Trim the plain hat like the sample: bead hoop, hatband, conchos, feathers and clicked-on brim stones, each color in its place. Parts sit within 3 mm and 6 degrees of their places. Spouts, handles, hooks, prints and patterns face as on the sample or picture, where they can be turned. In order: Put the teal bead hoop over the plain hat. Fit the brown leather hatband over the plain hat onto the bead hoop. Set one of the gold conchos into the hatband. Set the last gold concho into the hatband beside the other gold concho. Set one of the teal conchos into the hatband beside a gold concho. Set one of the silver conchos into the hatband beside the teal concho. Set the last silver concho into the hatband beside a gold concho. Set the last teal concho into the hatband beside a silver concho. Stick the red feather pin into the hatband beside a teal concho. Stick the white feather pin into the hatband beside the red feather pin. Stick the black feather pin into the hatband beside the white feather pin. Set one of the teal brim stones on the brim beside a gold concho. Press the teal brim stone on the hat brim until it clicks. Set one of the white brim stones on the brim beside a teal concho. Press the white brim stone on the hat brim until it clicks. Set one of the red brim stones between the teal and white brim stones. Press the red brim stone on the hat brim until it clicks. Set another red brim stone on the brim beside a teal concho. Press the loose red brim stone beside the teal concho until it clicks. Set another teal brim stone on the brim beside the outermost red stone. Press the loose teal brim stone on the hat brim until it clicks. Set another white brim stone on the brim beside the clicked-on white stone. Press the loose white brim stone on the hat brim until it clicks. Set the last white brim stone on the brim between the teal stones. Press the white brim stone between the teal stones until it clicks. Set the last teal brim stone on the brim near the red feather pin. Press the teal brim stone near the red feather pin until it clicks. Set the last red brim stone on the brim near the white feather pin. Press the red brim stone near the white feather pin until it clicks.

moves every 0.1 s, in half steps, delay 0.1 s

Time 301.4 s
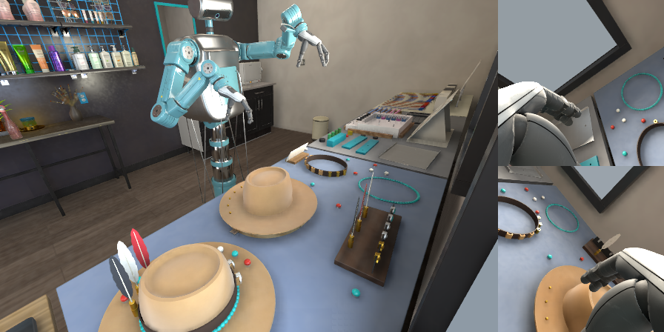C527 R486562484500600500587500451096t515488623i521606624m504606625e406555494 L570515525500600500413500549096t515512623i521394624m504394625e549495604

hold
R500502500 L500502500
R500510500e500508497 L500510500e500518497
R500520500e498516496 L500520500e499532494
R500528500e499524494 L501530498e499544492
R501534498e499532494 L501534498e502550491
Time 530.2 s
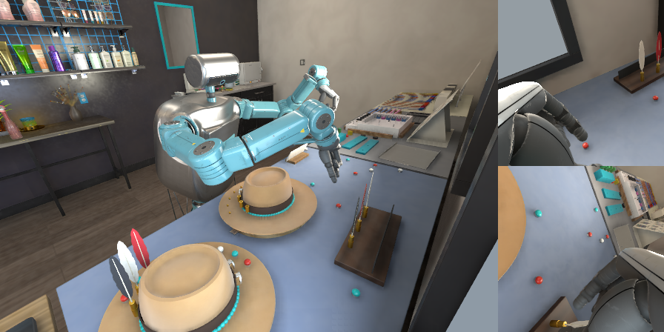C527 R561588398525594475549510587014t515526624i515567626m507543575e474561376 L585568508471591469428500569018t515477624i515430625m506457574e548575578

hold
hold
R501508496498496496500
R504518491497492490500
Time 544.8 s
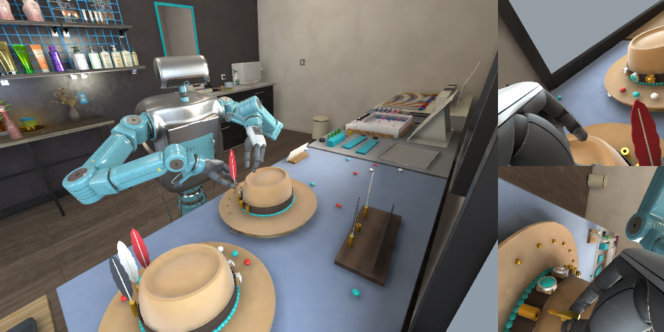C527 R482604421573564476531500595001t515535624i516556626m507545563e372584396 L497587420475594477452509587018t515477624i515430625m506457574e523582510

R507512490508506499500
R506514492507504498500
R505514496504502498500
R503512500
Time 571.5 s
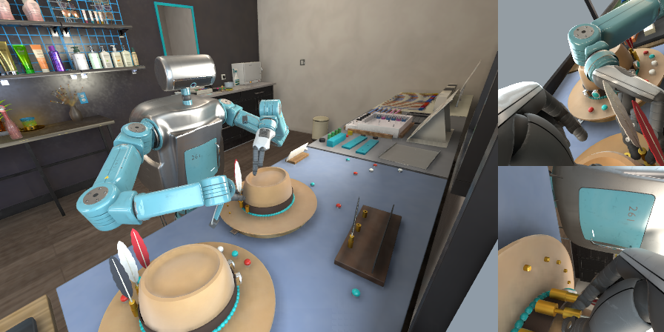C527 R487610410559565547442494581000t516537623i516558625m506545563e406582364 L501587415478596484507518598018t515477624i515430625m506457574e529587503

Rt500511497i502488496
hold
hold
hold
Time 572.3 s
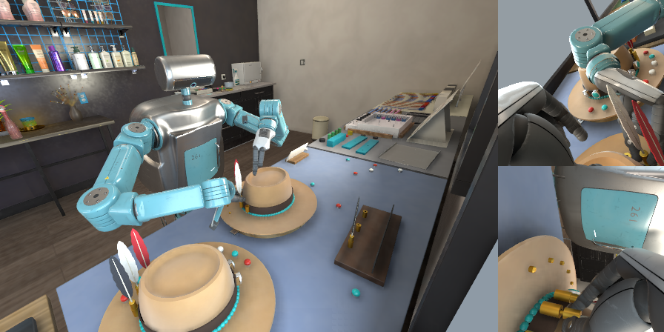C527 R487612410559565547442494581000t515537624i516558625m506545563e406583364 L501587415478596484507518598018t515477624i515430625m506457574e529587503

R502506501
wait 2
Rt500505498i501494498
Rt500499500i500499500
Ri500501500
Rt500499500i500501500
R502502501t500498500i500502500
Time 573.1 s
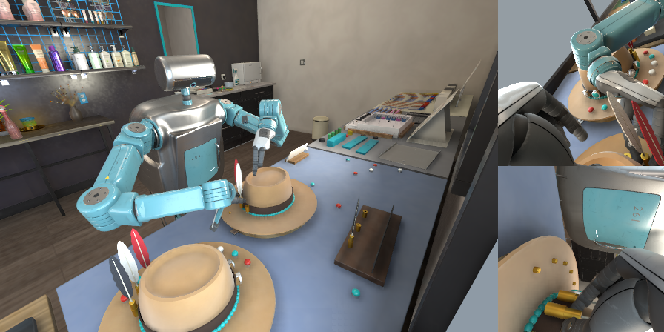C527 R487613410559565547442494581001t515536624i516560625m506545563e406583364 L501587415478596484507518598018t515477624i515430625m506457574e529587503

Rt500496500i500502499
Rt500495500i499503499
Ri500502500
R497496498502500501500t501495501i500500501
R490488493i500499500
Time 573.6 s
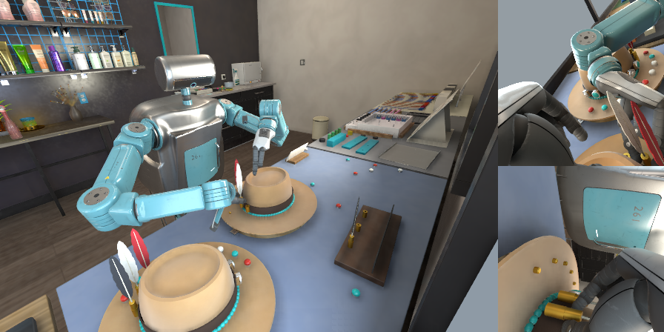C527 R487613410559565547442494581005t515534623i515563625m506545563e406583364 L501587415478596484507518598018t515477624i515430625m506457574e529587503

R484480485i500499500m500500502
R476470479t500499500i500501500m500500504
R473470479m500499504
R479476481m500499507
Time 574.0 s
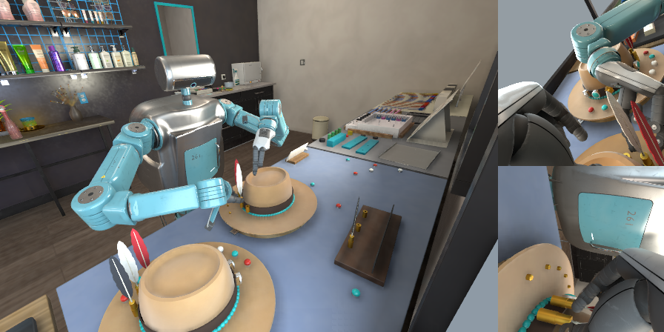C527 R484609407559565548442493581009t516530624i516563625m506545565e403581363 L501587415478596484507518598018t515477624i515430625m506457574e529587503

R487484488
Rm500501504
Rm500500502
Rm500500502
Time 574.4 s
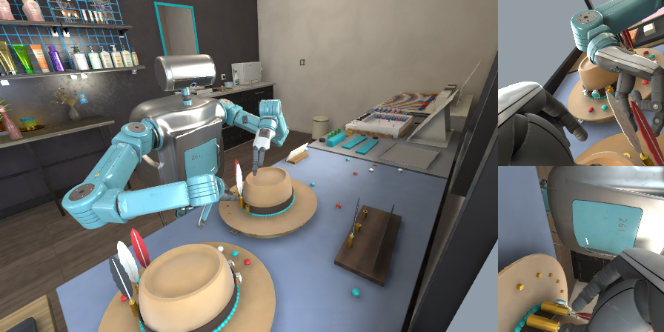C527 R481605405559565548442493581009t516530624i516564625m506544572e400579363 L501587415478596484507518598018t515477624i515430625m506457574e529587503

hold
R500498497499502502500m500500502 L504500505501498498500t500497500i500504500
R498496489498508503500 L510502510501492496500i500503500
R499490479495518506500 L520502520503486492500t500500501i500501500
R497486468492528511500 L530504533507480488500t500500501i500501500
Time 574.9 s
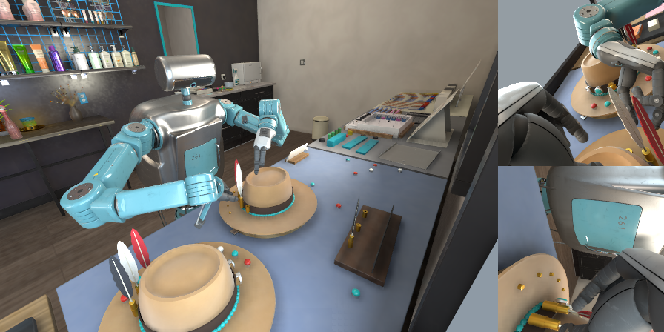C527 R481605403560567544445493584009t516530624i516564625m507544574e399579362 L503588416481597484503517598015t515474624i515432625m506457574e529587504

R498480456491538516500 L540506546508472483500t501495499i501506499m500500499
R498476446493546520500 L552508557511464478500t500498500i500501500m500499500
R496474442494548521500e467466497 L562508564515458477500t500494499i500505499m500500499
R497474438494550521500 L566508568518456476500t500502501i500498501m500500501
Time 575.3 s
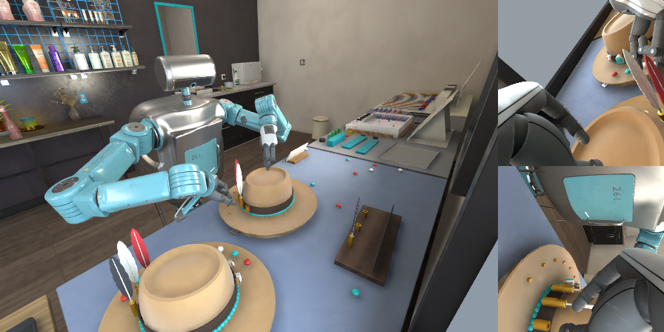C527 R480601392560577522473493596009t516530624i516564625m507544574e393574362 L513589427497599488482511598012t515472624i516435625m506457574e533585511

R499474439496552522500 L568510569520456477500t500502501i500498501
R500474437499552524500 L570510570521456479500t500502500e519462535
R500474437502550524500 L572510570526456479500e523438540
R500474437503550522500 L574510571527454481500e521422541
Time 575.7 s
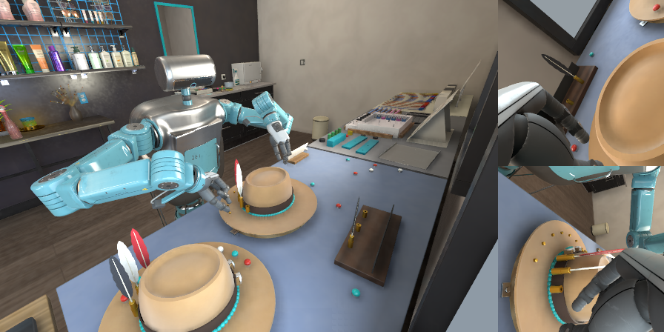C527 R479595378550586500511494599009t516530624i516564625m507544574e388568362 L528591442515599505453503588013t515473624i516433626m506457574e537580519

R501474436505552524500 L574510571528456483500e515420539
R501474436507552523500 L577512571528456486500e509426532
R501474436510552520500 L580512573531456489500e503430525
R501476433513552520500 L580512573532456491500e500434520
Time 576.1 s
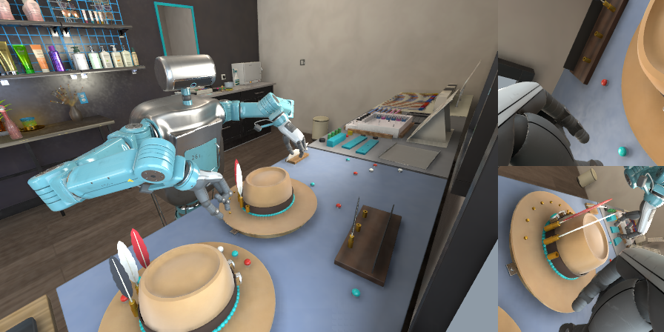C527 R479590364533594488548494587009t516530624i516564625m507544574e388564361 L545594459520593531426494567013t515473624i516433626m506457574e541564527

R501476433513550520500 L581512575532456494500e496438512
R502474434514550518500 L584512574534458495500e494446505
R500474434516550515500 L581512572533460500500e492454494
R500476434518550513500 L575512570530462503500e490454487
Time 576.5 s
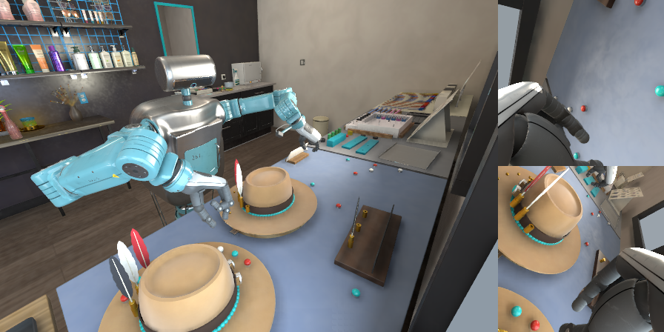C527 R478585349515598490578495563009t516530624i516564625m507544574e392561361 L563596476509581557409484537013t515473624i516433626m506457574e540551530

R500478437517546511500 L567512561526468502500e491464483
R500480447516540509500 L557510551522474501500e492476481
R499486459512532507500 L542508537516482502500e496492482
R499490472508522503500 L529504525510488503500
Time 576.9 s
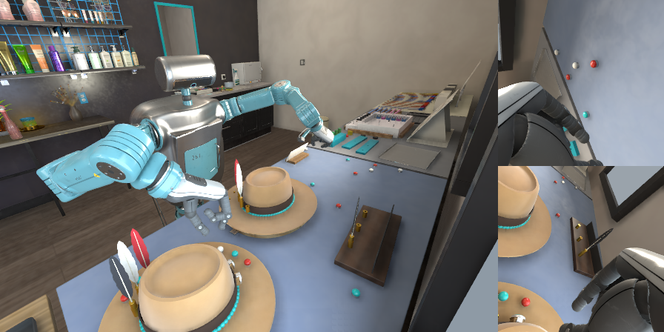C527 R478580338505600499594495534009t516530624i516564625m507544574e397558361 L575598489493570571403477512013t515473624i516433626m506457574e538543527

R499494482503512502500 L516502515506492502500
hold
hold
hold
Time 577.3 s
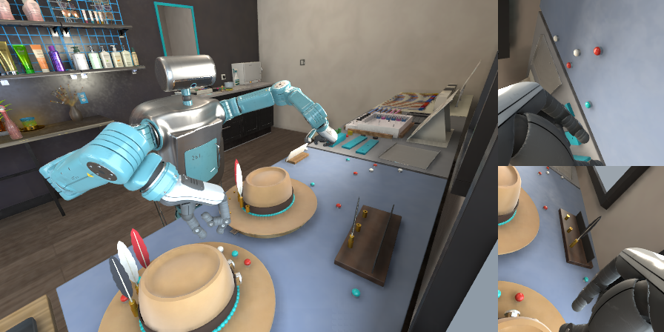C527 R477579334504600502596496527009t516530624i516564625m507544574e399557361 L578598491488567574403476506013t515473624i516433626m506457574e538544525

hold
hold
hold
L500502500
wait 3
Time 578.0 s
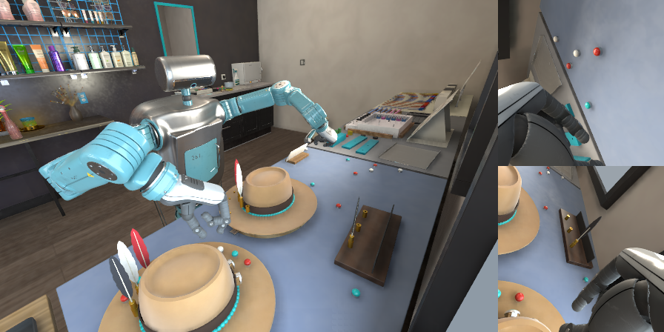C527 R477579334504600501596496527009t516530624i516564625m507544574e398557361 L578598491488567574403476507013t515473624i516433626m506457574e538544525

B501497497
B504489490
B508479480
L498498493 B511469469
B514460459
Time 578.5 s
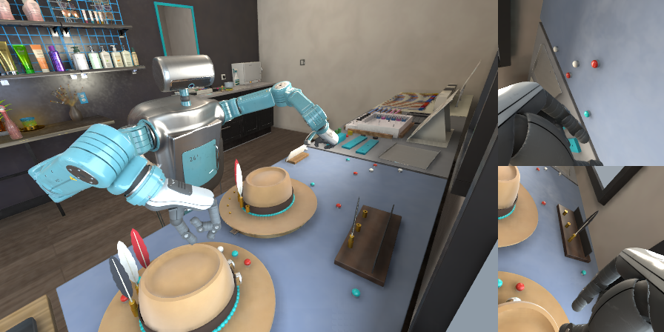C527 R471579328504600501597496524009t516530624i516564625m507544574e393557356 L577598482491567574403476510013t515473624i516433626m506457574e538544516

B517452451
B519446446
B521442442
B521440439
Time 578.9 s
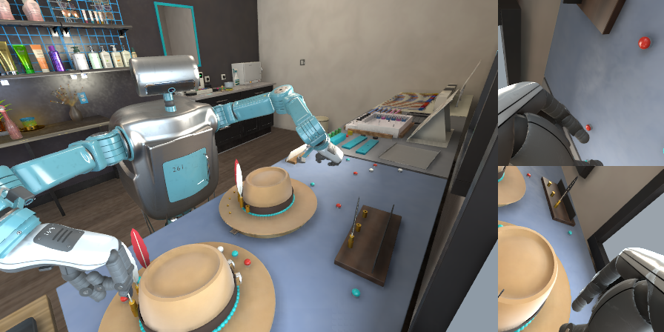C527 R439579299504600501599496509009t516530624i516564625m507544574e366557339 L566598436501567574406476524013t515473624i516433626m506457574e532544476

B520440439
B519442442
B519446446
B517452451
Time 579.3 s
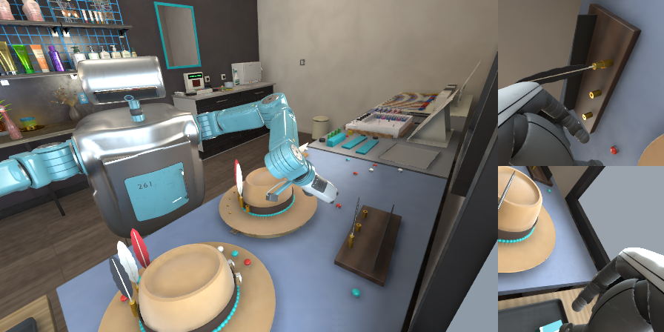C527 R392579270504600500599496491009t516530624i516564625m507544574e328557323 L542598380515567573412476541013t515473624i516433626m506457574e517544426

B514459458
B511468468
B508478478
B505489488
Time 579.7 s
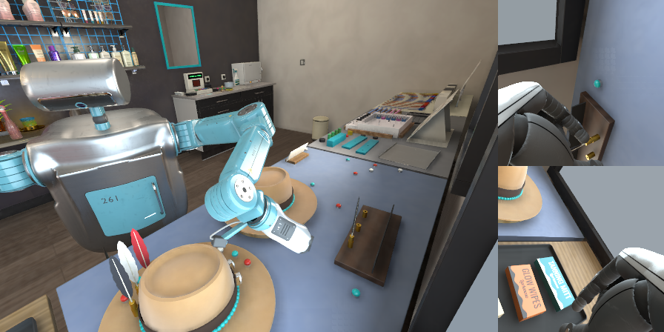C527 R356580255504600500597496478009t516530624i516564625m507544574e299557317 L519598344525566570418476552013t515473624i516433626m506457574e501544394

hold
hold
hold
hold
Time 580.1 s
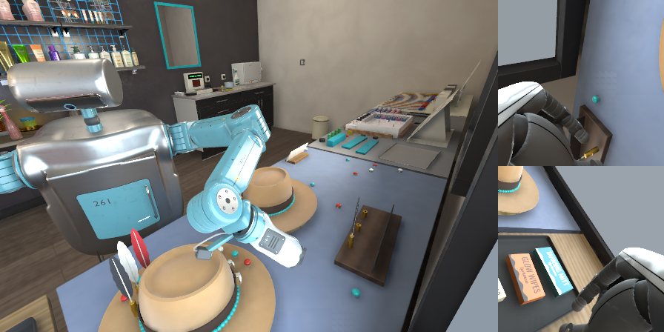C527 R351579254504600499597496476009t516530624i516564625m507544574e295557316 L516598340526567570419476554013t515473624i516433626m506457574e498544389

hold
hold
hold
R496498499503506500500 L514504505500500497500
